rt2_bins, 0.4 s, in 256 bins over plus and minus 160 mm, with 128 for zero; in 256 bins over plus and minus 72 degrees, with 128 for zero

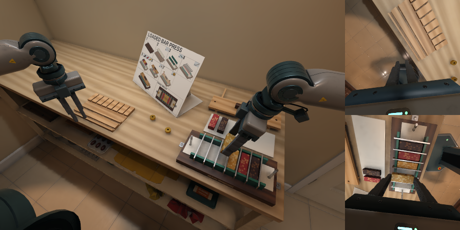R 482 -75 118, 4 20 -98, -98 18 0, 80. L 429 491 125, 0 0 -100, 80 -59 0, 20. Base. Camera 132 25 561, 67 20 -72, 29 -96 0

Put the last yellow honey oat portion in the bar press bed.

0 124 129 114 129 128 128 102 128 128 128 128 128 128 216 128 128 128
